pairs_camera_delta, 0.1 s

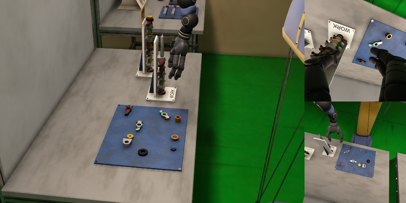R 97 -155 1892, -28 81 52, 12 57 -82, 85, tips 0 -55 176, 15 53 178, -15 53 178. Base. Camera 1022, 0 -86 -51

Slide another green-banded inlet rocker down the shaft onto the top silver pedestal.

position x=-12 y=+40 z=-31 rotation rx=-0.8 ry=+2.6 rz=-2.5 grip=+1 thumb thumb_x=+0 thumb_y=+0 thumb_z=+0 index index_x=+0 index_y=+0 index_z=-1 middle middle_x=+0 middle_y=+1 middle_z=+0 | base forward=+0 left=+0 turn_left=+0.0
